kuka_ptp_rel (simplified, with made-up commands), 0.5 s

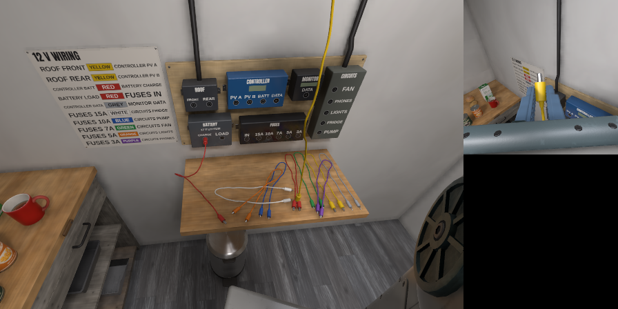R joints 54 -10 33 77 82 90 -68, 441 141 1603, 40 89 -22, 91 -41 0, 15. Torso joints 560. Base. Head 15 43. Camera 4 171 1577, 71 18 -68, 25 -97 0

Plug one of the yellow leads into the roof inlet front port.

GRIP(0.2)
